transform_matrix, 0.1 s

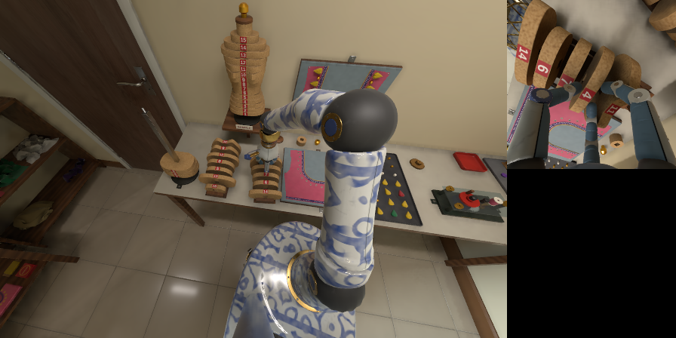R 425 261 106, 0 0 -100, 96 28 0, 34, tips 0 -25 147, 22 13 147, -21 12 147. Base. Camera 5 174 743, 50 18 -84, 33 -94 0
matrix: -0.279 0.960 0.003 0.425 0.960 0.279 -0.001 0.261 -0.002 0.002 -1.000 0.106; gripper: 0.034; thumb: 0.000 -0.025 0.147; index: 0.022 0.013 0.147; middle: -0.021 0.012 0.147
base: 0.000 0.000 0.000

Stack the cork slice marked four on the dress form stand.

matrix: -0.280 0.960 0.004 0.423 0.960 0.280 -0.001 0.261 -0.002 0.004 -1.000 0.102; thumb: 0.000 -0.026 0.146; index: 0.021 0.012 0.146; middle: -0.021 0.012 0.146
